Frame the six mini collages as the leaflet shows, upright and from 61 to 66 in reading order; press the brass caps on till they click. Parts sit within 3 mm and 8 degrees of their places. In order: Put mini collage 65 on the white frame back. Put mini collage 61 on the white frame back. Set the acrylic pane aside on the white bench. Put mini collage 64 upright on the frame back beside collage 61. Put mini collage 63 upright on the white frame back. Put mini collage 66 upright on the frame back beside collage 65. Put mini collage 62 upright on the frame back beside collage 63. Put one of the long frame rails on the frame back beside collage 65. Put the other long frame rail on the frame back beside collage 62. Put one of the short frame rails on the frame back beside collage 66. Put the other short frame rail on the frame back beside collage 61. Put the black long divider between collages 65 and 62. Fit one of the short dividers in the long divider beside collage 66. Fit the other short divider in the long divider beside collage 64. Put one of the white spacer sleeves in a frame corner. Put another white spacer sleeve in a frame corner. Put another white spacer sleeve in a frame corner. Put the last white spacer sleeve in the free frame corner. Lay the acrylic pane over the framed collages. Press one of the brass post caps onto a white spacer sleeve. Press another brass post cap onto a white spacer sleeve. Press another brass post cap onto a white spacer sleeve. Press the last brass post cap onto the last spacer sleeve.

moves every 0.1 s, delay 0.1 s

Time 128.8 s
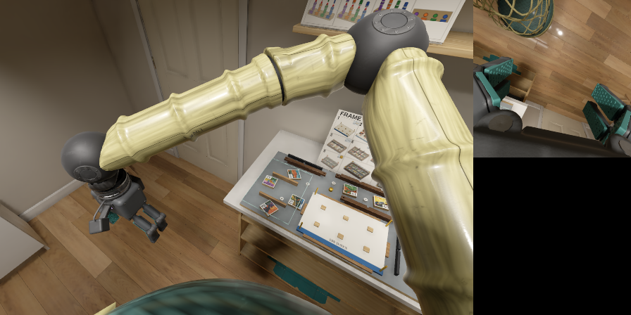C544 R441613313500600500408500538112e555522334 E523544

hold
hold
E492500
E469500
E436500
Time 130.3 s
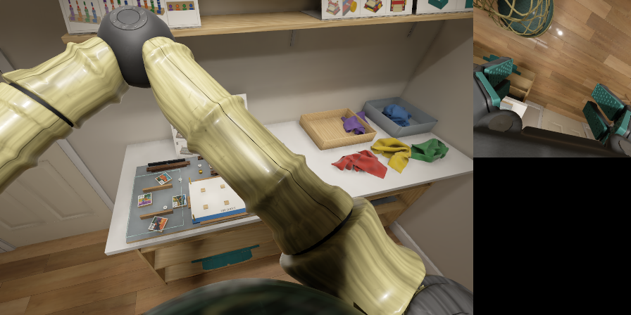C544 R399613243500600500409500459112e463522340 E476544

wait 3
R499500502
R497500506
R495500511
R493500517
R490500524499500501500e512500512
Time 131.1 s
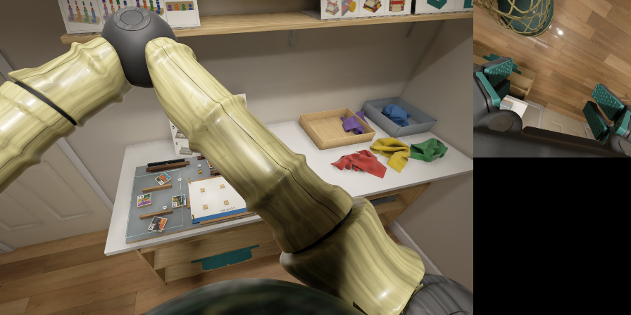C544 R397613248500600500409500459112e464523342 E476544

R488500531e515499514
R487500538500501501500e517501516
R487500544500501501500e520503519
R486501550499501502500e523503521
R487502557e526502522
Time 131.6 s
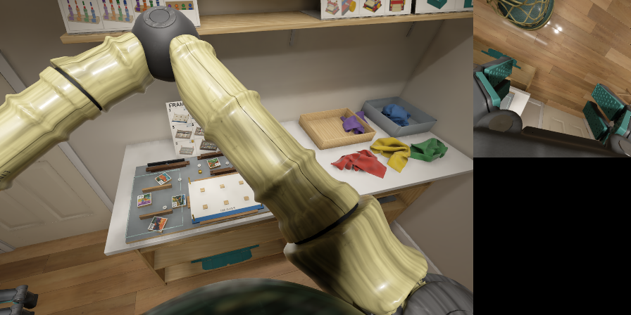C544 R390613269498600498408497460112e474524351 E476544

R489503563500501502500e527504522
R492505568e530506524
R495506573500501502500e532507524
R499507577e536507524
R504509582501501501500e537508523
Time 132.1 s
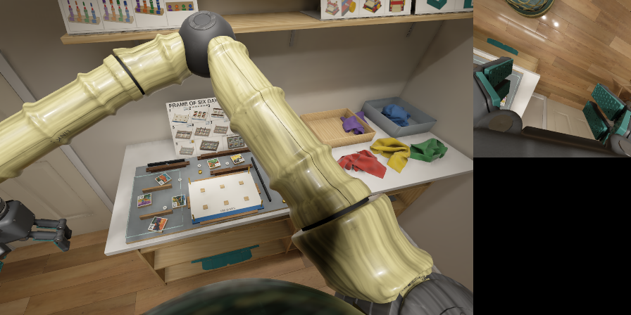C544 R387617311495600497408494462112e491527364 E476544

R509511585501501501500e539508522
R514513587501501501500e540509521
R521515589501501501500e541511520
R527516588501501501500e543511519
R533518586e543512517
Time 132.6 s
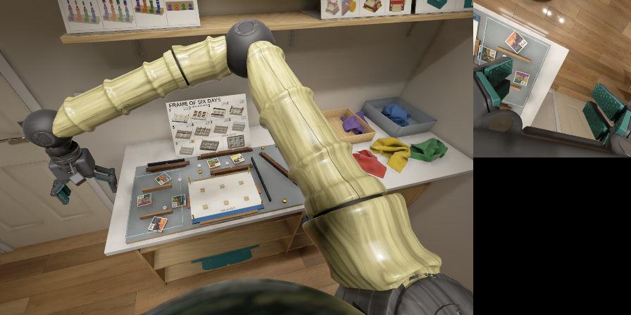C544 R396624353494600497407493463112e513534376 E476544

R539520584502501500500e543513515
R543521581502502499500e542511512
R547521577e541510510
R551522572501501499500e541512509
R554523567e540511507
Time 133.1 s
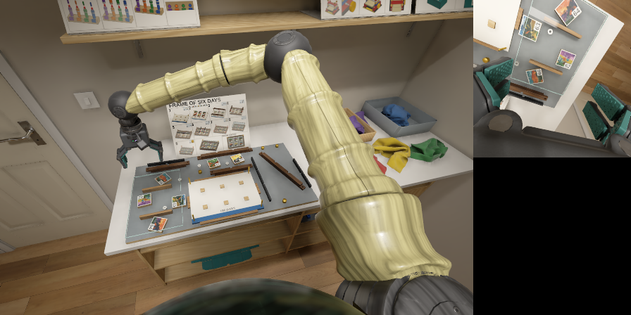C544 R422637400494600498407494465112e536541383 E476544

R555523561502500498500
R554521555
R553520548501501498500e533509502
R551519542501501498500
R547518536501500498500
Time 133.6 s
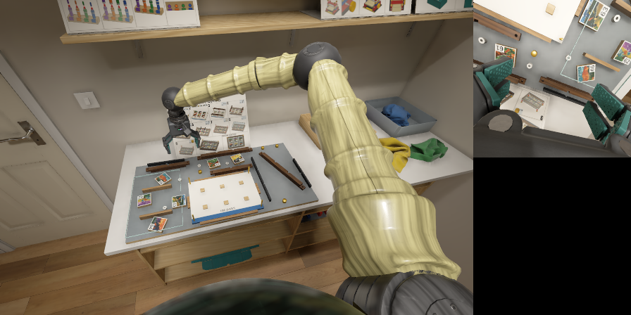C544 R448647425497600500406497465112e555547385 E476544

R543516530501500498500
R537513525e519503499
R531510520500501498500
R524507514
R517506509
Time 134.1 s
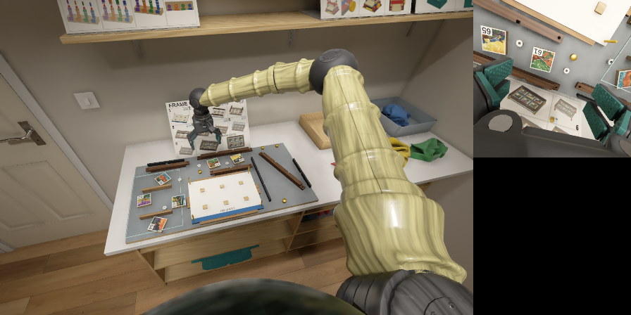C544 R467654438499600499406499466112e565550385 E476544

R509503505
R503501501
hold
hold
hold
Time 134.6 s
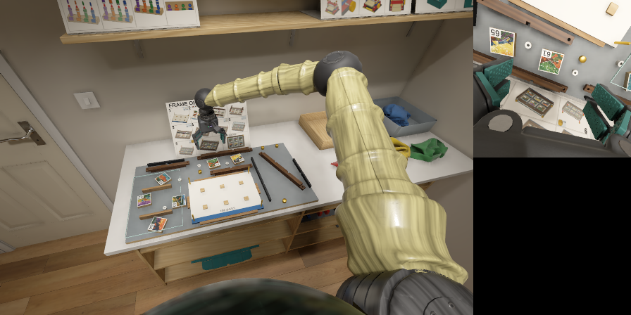C544 R470655439500600500406500466112e567551384 E476544

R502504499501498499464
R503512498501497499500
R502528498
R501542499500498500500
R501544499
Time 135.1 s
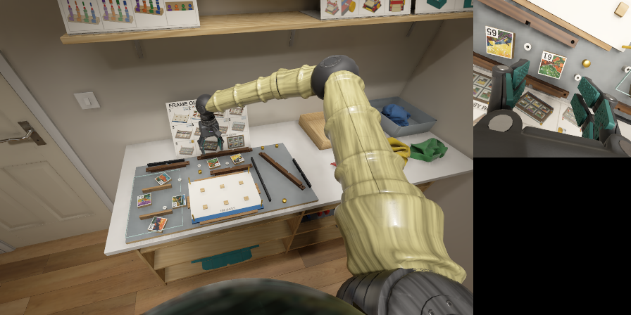C544 R471666439501600500407501462076e565556386 E476544

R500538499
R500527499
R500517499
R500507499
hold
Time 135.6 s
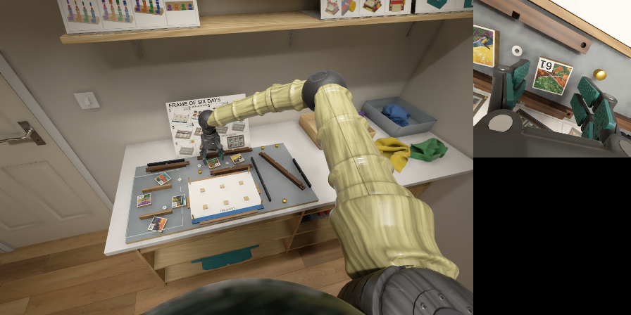C544 R471680438501600500408501462076e562563386 E476544

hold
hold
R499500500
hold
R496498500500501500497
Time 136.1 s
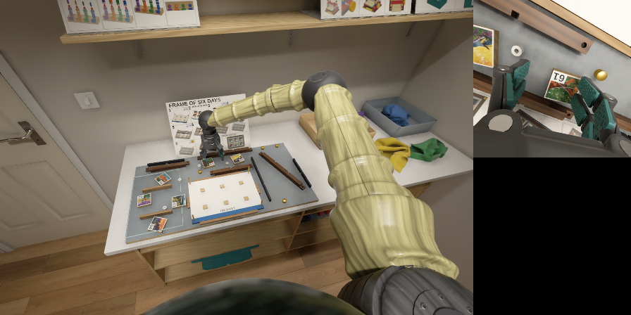C544 R471680439501600500408501462076e562563386 E476544

R489493501500503500500
R486494502
R488502502500502500500
R493506501
hold
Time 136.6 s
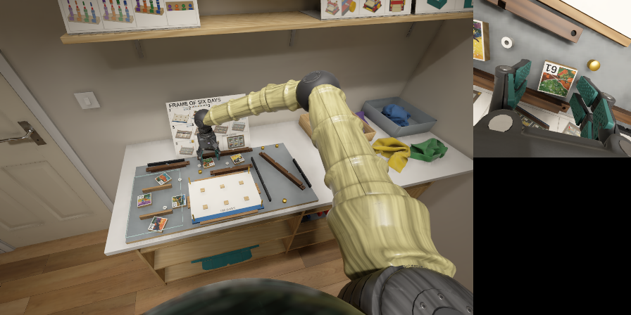C544 R466679439500600500406500465073e558564387 E476544

hold
hold
hold
hold
R507494502500500500503
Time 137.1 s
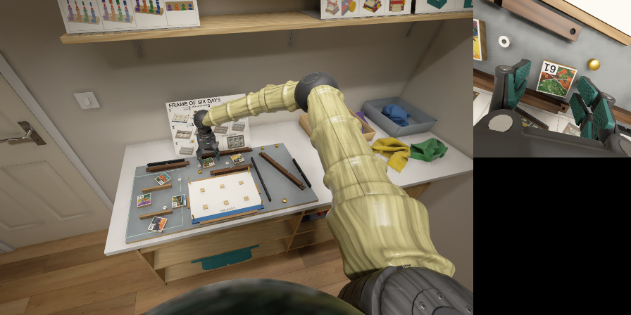C544 R466680439500600500406500465073e557564387 E476544

R517488503500499500500
R534487506500498501500
R548492509500497501500
R556497511500497500500
R554501511500496500500
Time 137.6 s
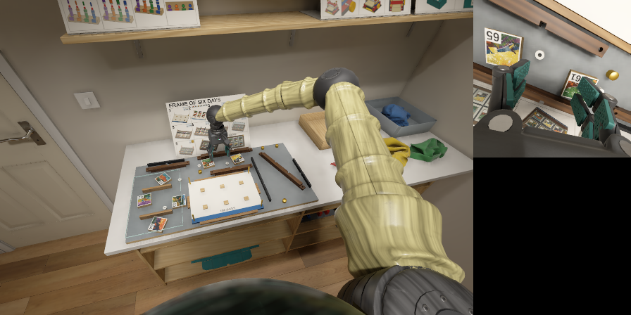C544 R488675444499600501408500461076e574561384 E476544

R547504510
R538506507500498499500
R522509504
R510510502
R502507500
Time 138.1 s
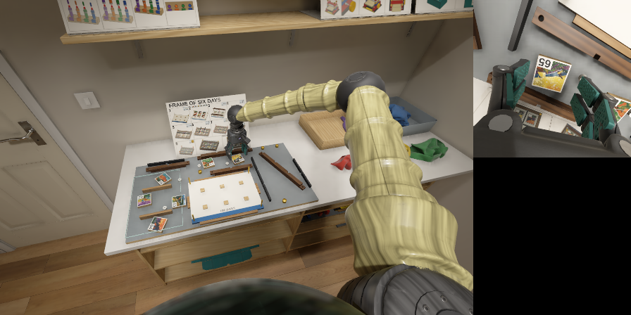C544 R503680447500600501409500459076e585563382 E476544

R500502499500500500500
hold
hold
hold
R499500500
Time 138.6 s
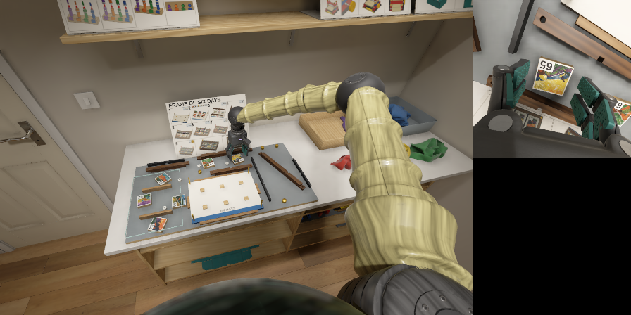C544 R502680447500600501409500459076e585563382 E476544

hold
R499499500
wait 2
R499500499
hold
R500504499500500500494
R500511499
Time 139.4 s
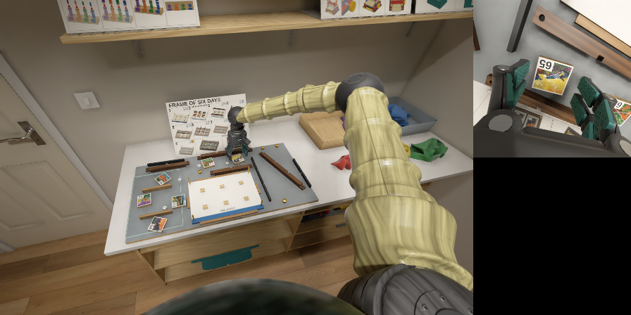C544 R502680447500600501409500459076e585563382 E476544

R500516499499500500500
R500515500
R500509501
hold
R499500499
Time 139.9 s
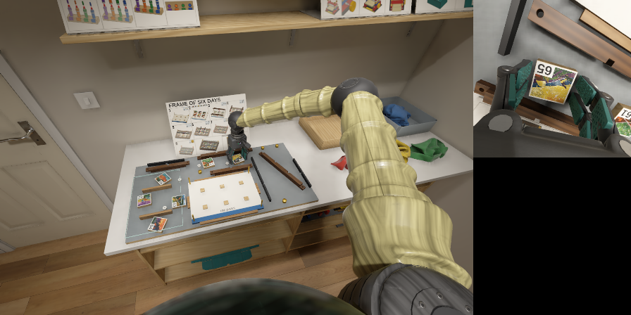C544 R502687447500600499409500459070e583567383 E476544

R499500499501500500460
R500500499500500500460
R500499500500500500460
R500499500500500500460
R499500499500500500490
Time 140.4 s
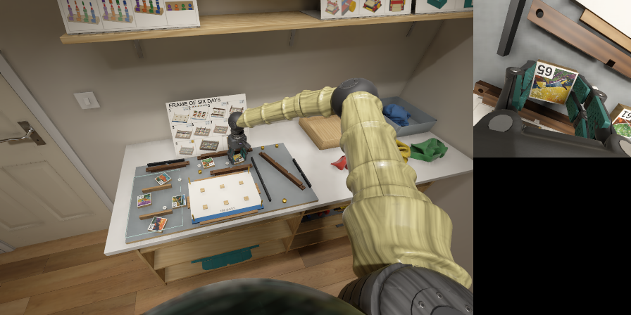C544 R502687447500600500409500459057e583567383 E476544

R499499499500500500490
R499499499500500500490
hold
R500500500
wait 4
R500499499
hold
hold
hold
R500489499
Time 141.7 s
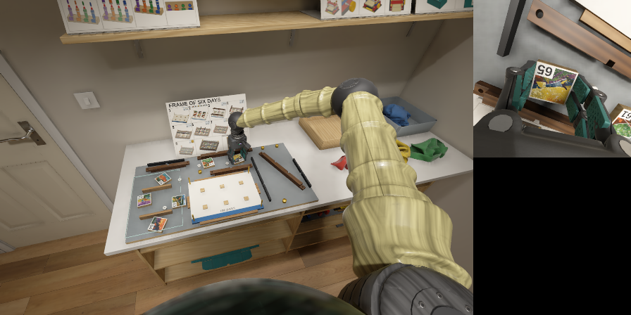C544 R502687447500600500409499459057e583567383 E476544

R500478497
R497473484
R494476469500502500500
R491483454500503499500
R490490444499504499500
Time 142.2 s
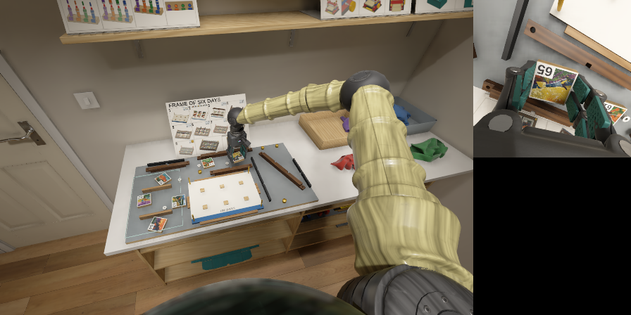C544 R501676438499600501408500460057e590558380 E476544

R489496439499505500500
R489498439499505500500
R489500439499505500500
R489500440499506500500
R489502440499506500500
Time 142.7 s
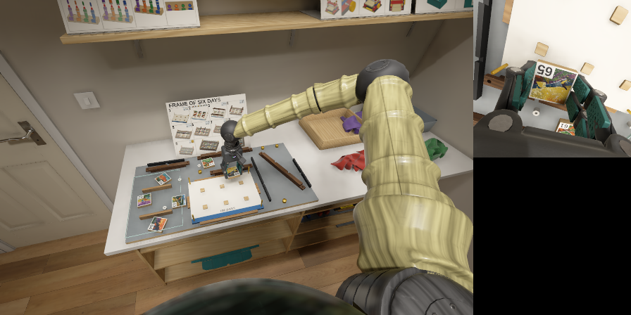C544 R495674406500600501405500469057e593552378 E476544

R490504441499505500500
R491506448499503500500
R492509458499502500500
R494513474499502500500e493509504
R497513488
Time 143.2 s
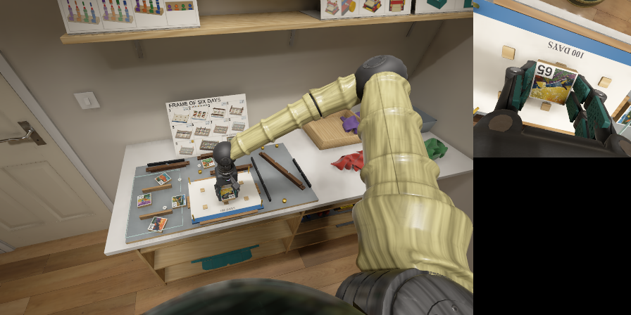C544 R490678379500600501403500476057e590553380 E476544

R500509496
hold
hold
R499499500
hold
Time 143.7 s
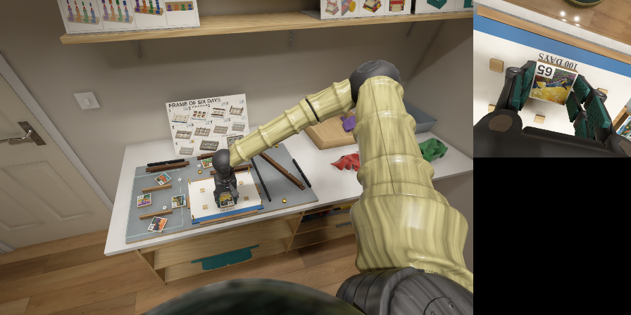C544 R490681378500600500403500476057e589555380 E476544

hold
hold
R500500500
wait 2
R499502501
R499504502
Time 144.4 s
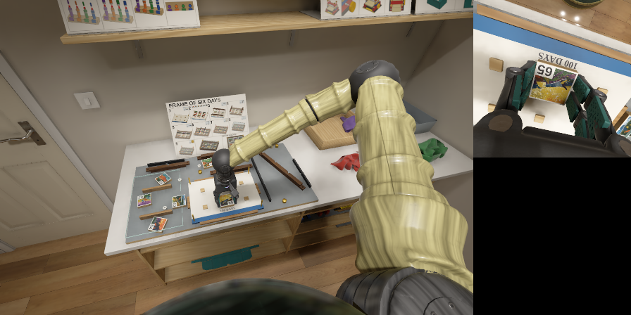C544 R490681378500600500403500476057e589555380 E476544

R500505501
R500505500
R500505499
R500504499
hold
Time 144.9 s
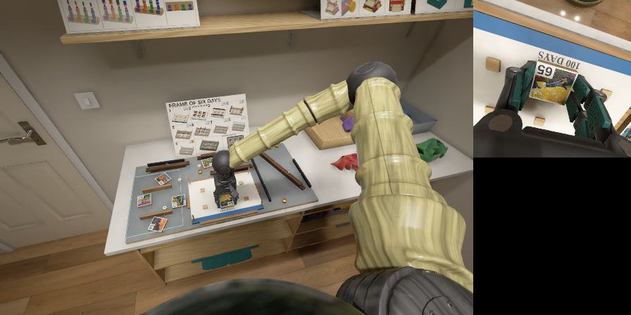C544 R490684379500600500403500476057e588556381 E476544

R500501500
hold
hold
hold
R500500500500500500510
hold
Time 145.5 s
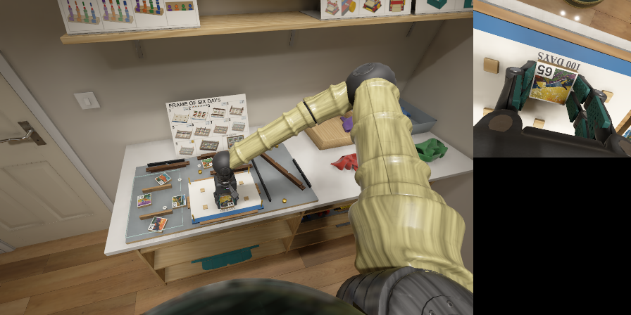C544 R490684379500600500403500476066e588556381 E476544

hold
hold
R499494500
R498484500
R494477507500504500474
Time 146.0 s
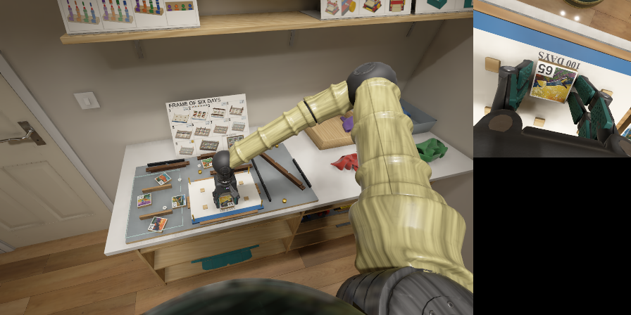C544 R490680379499600500403499477068e589555380 E476544

R486477518500512500500
R479481528500520500500
R475488532500525499500e482499505
R474494533500527499500
R475497533500528500500
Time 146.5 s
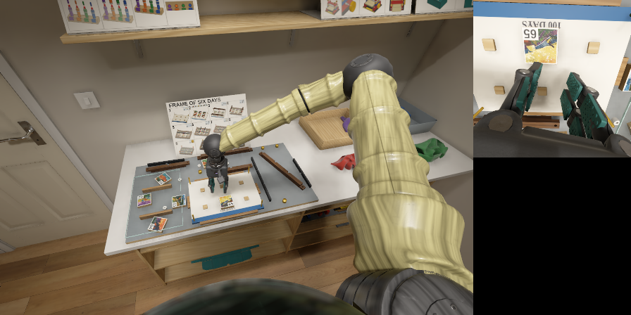C544 R480672393500600500401500513041e581551382 E476544

R475498532501529501500
R476499531501530500500
R477499531501530500500
R477500531500530500500
R476500531500530501500
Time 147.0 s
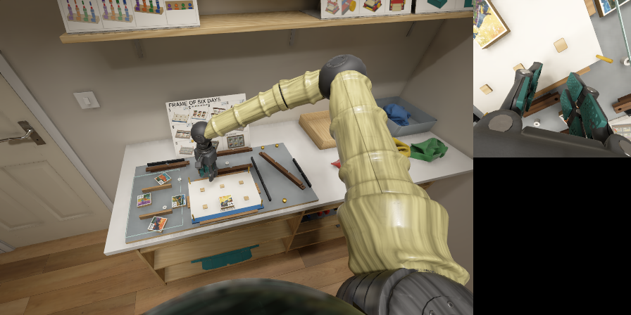C544 R466672412500600499426501568041e567553385 E476544

R476500532501529501500
R475501532501528500500
R475503533501527500500
R476505532501524500500
R479507528501520500500
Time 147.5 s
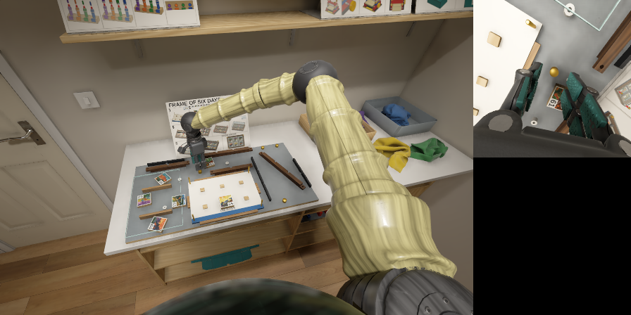C544 R453674429500600499467501594041e551558386 E476544

R484510520501513500500
R491512511501506501500
R497510504
R500505501501500500500
hold
